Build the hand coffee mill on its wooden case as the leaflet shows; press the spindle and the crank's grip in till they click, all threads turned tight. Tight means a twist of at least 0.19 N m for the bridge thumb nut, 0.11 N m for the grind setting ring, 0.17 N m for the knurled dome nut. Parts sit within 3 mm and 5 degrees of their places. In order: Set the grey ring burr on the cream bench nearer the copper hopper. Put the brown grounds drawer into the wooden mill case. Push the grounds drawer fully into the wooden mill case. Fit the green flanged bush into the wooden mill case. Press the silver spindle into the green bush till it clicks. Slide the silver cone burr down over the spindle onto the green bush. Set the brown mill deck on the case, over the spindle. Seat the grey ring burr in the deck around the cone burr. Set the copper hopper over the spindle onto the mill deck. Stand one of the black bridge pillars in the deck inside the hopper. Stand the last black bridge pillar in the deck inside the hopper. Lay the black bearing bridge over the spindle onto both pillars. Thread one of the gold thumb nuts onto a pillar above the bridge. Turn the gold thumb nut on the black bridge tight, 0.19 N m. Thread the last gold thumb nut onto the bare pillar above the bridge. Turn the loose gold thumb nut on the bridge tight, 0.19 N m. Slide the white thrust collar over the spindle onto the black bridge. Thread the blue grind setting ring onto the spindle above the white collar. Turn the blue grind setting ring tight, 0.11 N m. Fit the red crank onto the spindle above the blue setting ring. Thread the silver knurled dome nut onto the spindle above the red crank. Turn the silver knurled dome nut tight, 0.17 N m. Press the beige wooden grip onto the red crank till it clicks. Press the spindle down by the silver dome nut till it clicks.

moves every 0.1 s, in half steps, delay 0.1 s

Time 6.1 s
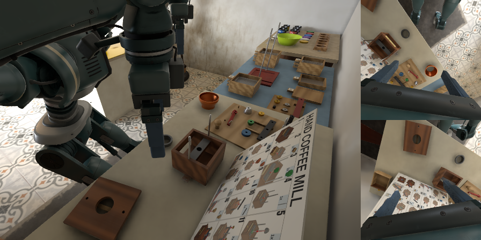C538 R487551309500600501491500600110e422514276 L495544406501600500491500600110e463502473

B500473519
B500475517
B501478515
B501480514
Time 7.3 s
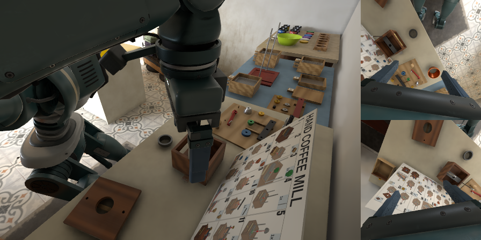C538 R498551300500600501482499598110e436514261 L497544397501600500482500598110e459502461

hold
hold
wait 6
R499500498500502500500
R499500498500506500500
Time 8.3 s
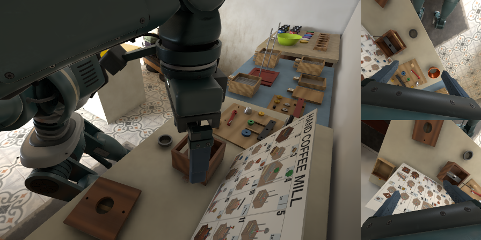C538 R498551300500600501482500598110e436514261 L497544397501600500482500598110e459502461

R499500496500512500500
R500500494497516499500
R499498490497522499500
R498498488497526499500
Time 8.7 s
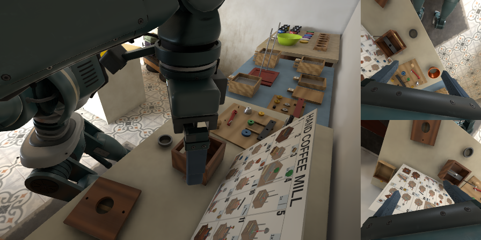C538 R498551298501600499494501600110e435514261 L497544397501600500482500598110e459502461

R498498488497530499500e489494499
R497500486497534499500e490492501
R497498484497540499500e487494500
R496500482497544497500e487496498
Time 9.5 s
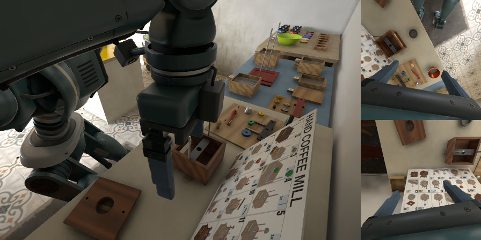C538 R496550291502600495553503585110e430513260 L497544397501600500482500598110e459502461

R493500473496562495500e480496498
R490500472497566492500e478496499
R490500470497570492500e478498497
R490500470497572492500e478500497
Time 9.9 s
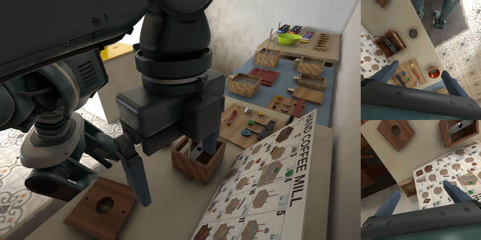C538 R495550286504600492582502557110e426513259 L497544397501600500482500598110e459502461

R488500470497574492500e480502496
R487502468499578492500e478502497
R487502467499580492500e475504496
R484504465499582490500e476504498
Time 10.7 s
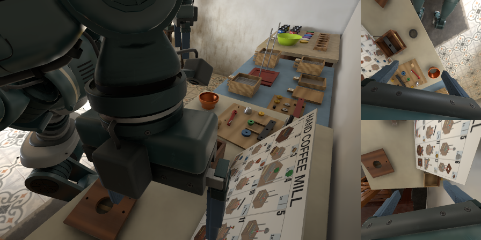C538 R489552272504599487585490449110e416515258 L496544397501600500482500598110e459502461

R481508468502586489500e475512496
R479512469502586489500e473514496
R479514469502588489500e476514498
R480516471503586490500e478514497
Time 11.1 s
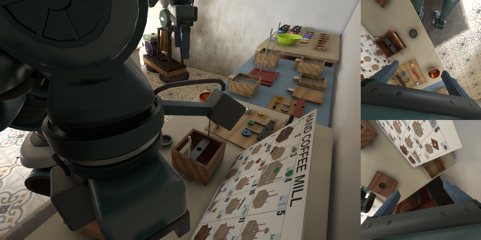C538 R484554265504599487538487408110e410518257 L497544397501600500482500598110e459502461

R480516471503586490500e478516497
R478518474503584490500e478518497
R479518475503584490500e478520497
R480520477504582492500e480520496
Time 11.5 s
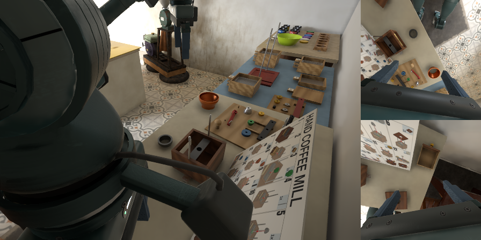C538 R480557260503599488477489403110e406521256 L497544397501600500482500598110e459502461

R480520479504580492500e482518498
R481522481504578492500e482522498
R482522483504576492500e482524498
R482524485504572494500e482524498
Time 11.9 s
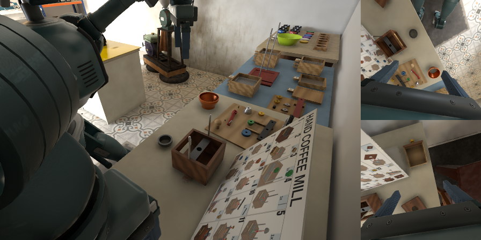C538 R476562255502599490428495431110e402526256 L497544397501600500482500598110e459503461

R483524487505570496500e485518499
R485524488505566496500e487520498
R486522490505564496500e487522498
R487522492505560496500e491522499
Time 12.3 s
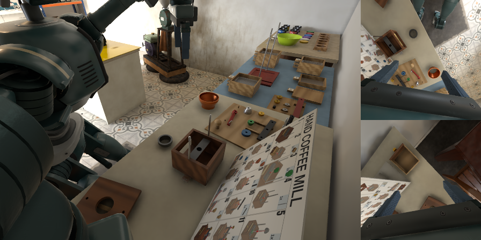C538 R473567253501600493404499473110e399530256 L497544397501600500482500598110e459502461

R487522494503558497500e487520500
R490522495504552499500e489520499
R492520496504548499500e496516499
R492518496504546499500e494514500
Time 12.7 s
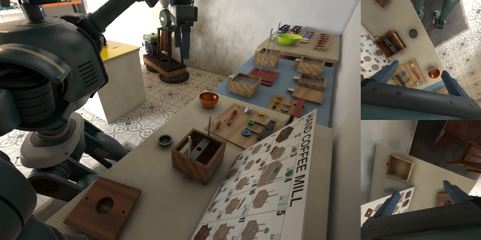C538 R470572251501600496402501517110e397534256 L497544397501600500482500598110e459502461

R492516496504542499500e494516500
R493516498502536499500e496518499
R496516499502532499500e496516499
R496512499503528501500e500508500
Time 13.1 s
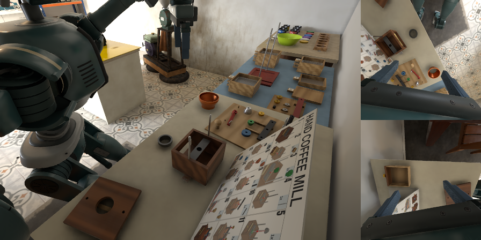C538 R469575251500600498410501543110e396537255 L497544397501600500482500598110e459502461

R496510499503524501500e500506500
R497508499502518499500e500508500
R498506501502514499500e500504500
R498506501500510500500
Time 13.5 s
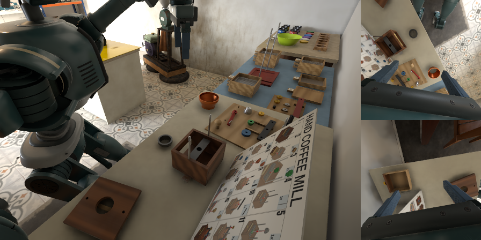C538 R468577251500600500417500555110e395539256 L497544397501600500482500598110e459502461

R498504501500506500500
hold
R500500500
hold
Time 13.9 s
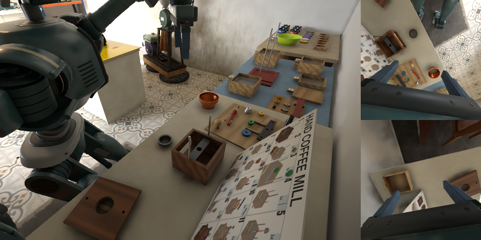C538 R468578251500600500419500558110e395539256 L497544397501600500482500598110e459502461

hold
R519498487500500500460 L486508484501498502464
R537498473500500500460e537486492 L469520466499494504500
R559510457500500500460e559484488 L459550453498484511500
R575522447500500500460e574496488 L454580452494474519500
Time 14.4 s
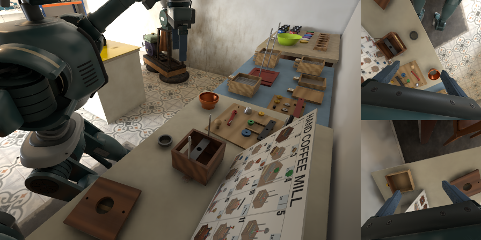C538 R475578246500600500419500558091e402537254 L491548391497600499477500597091e460503458

R582536443500500500460e583510489 L456602456492468526500
R584548442500500500460 L461610458490464527500
R578562442500500500463 L464612462486462528500
R573570448 L469614466484460529500e524570515
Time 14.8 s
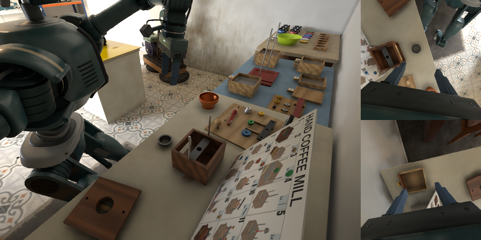C538 R490586235499600501419499558063e420539253 L484568383482598491456500590074e466515458

R563578455497498499500 L475616470482460527500e519570519
R551580464 L478616474482462523500e516576522
R532566475 L482614479484466520500e512582523
R518548485 L486608484484470516500e508578518
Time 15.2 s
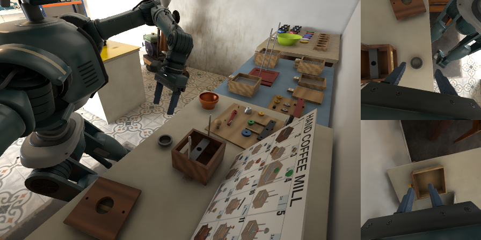C538 R502603226499600501418499558036e433543254 L478595377469590471431500572074e469530462

R508528493 L492586490489480510500
R504514499 L496558493493490504500
L499532498
R500500500 L500516500
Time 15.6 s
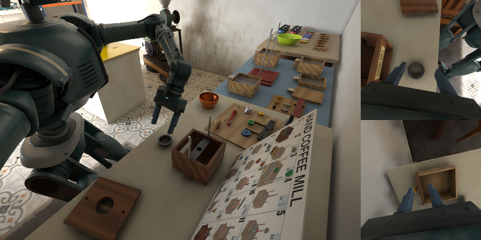C538 R503607226500600500418500558036e434544255 L477608375467587462424500566074e470540463

hold
L500500500500500500500
hold
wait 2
L506514498
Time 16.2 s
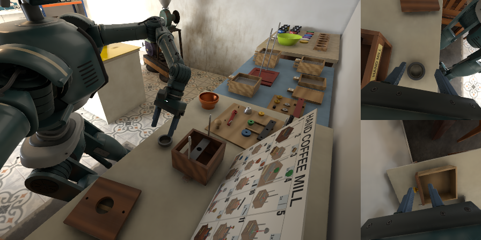C538 R503607226500600500418500558036e434544255 L477609375467587462424500566074e470541464

L511530494
L509542495
L505542496
L502540499
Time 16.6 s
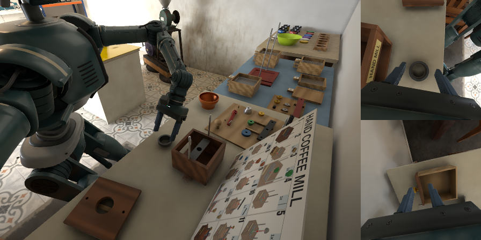C538 R503607226500600500418500558036e434544255 L479616374467587462424500566074e470545461

L502534499
L500522500
hold
hold
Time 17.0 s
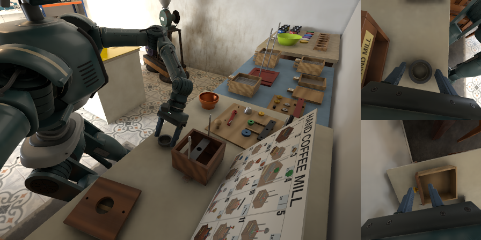C538 R503607226500600500418500558036e434544255 L479621374467587462425500566074e470549461

L500498500500500500460
L500498500500500500460
L500500500500500500460
L500500500500498500460
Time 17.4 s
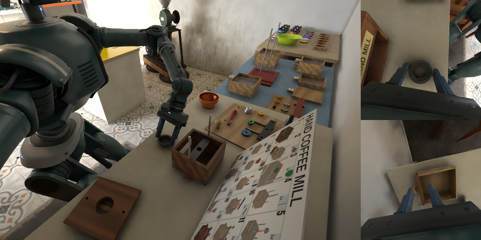C538 R503607226500600500418500558036e434544255 L479621374467587462425500566057e470548461

L500500500500498500490e501492497
L500500500500500500490
L500500500500502500490
hold
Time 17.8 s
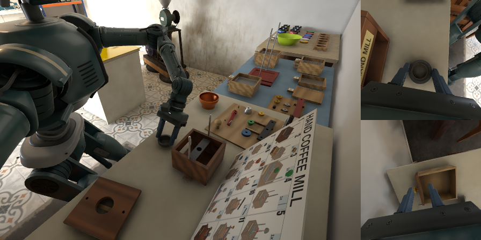C538 R503607226500600500418500558036e434544255 L479621374467587462424500565057e471547460

hold
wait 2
L508484510
L517470524
L532472544
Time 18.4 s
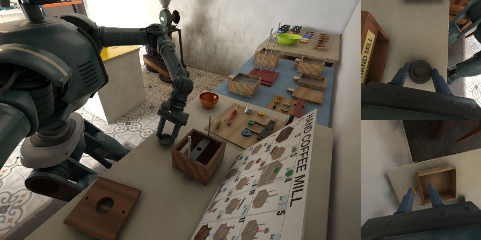C538 R503607226500600500418500558036e434544255 L481618376467587462424500565057e470546462

L541484560
L552492573
L554498577
L549502570
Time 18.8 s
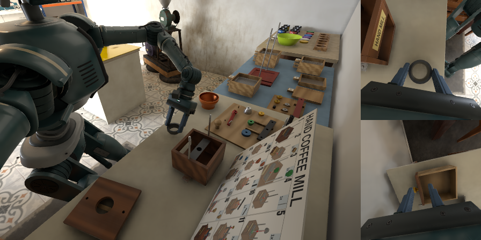C538 R503607226500600500418500558036e434544255 L490616390467587462424500566057e468546470

L541506560e492502520
L529514543
L520522529
L511522515
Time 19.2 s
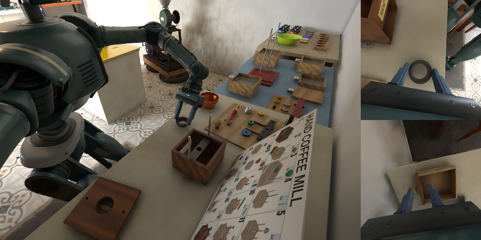C538 R503607226500600500418500558036e434543255 L497618400467587462424500566057e466548473

L504516507
L500508500
hold
L500500500
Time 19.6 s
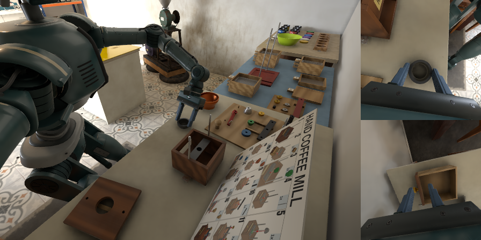C538 R503607226500600500418500558036e434543255 L498621401467587462424500566057e466549473

hold
L500500500500500500517
hold
hold
hold
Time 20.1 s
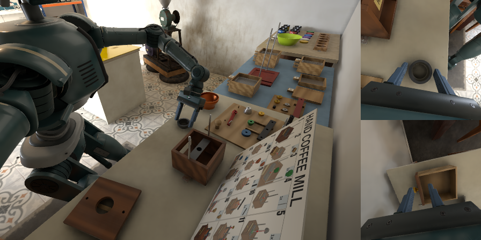C538 R503607226500600500418500558036e434543255 L498621401467587462424500566074e466549473

R501502497 L500498500
R503516495500502500500 L500480500
R506530494 L499458503500500500468
R506538494 L496440514500504500500
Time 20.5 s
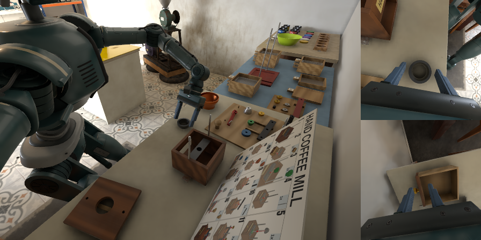C538 R504610225500600500419500559036e436544255 L498617401467587462425500566069e466547474

R505538496 L489434529501514497500e491456522
R501538497 L478432558504534494500
R500534500500500500464 L469434582508554491500
R500520500 L466440598508570487500
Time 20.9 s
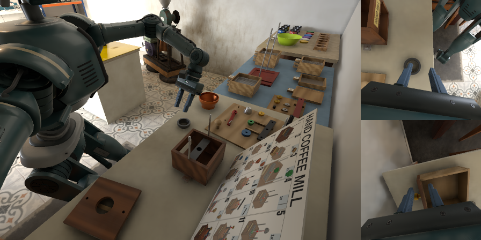C538 R504617224500600500419500559034e439546256 L494603412464589473441501580042e463538480

R500506500 L464448605508578485500e467456545
L463454610505584484500e460456550
L464460611505586484500
L466464611500590481500
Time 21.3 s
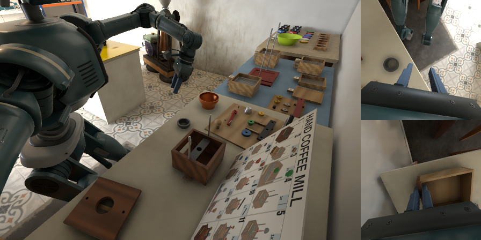C538 R504618224500600500419500559008e439546256 L486593434467594497494501600042e455530491

L466468611497592480500
L466472611494592481500e415488573
L467474608492592484500
L466478606489590485500
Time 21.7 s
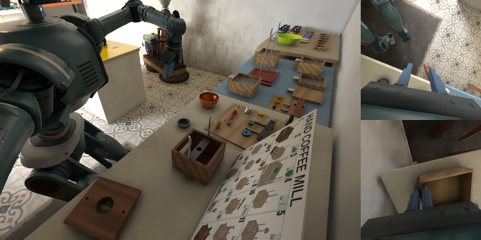C538 R504618224500600500419500559007e439546256 L479587456484598510556501583042e437528506

L466480605487588486500
L464482605485582488500
L463486603485578492500
L464492599486568496500
